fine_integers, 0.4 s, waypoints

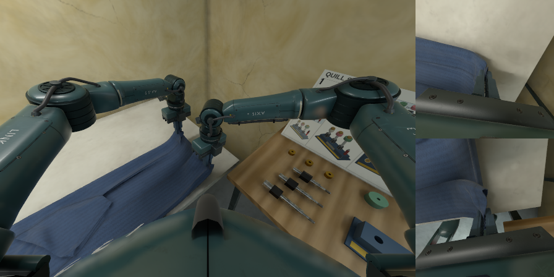R 408 2 878, -7 8 -99, 64 -76 -10, 6. L 581 136 877, -6 8 -100, 65 -75 -10, 4. Base. Head 0 46. Camera 110 0 1307, 70 0 -72, 0 -100 0
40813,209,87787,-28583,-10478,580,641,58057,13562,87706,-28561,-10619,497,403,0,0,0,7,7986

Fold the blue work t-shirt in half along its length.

39812,1209,90787,-28362,-10394,782,748,57056,14561,91706,-28489,-10566,654,196,1,-1,-4,7,7975
